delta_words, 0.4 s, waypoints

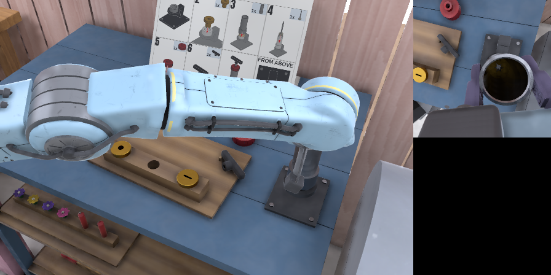R 163 499 518, 4 80 59, 100 0 -7, 48. Camera 1483, -1 69 72, 100 1 0

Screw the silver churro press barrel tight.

R right 2 down 1 away 6 cw 12 close 10
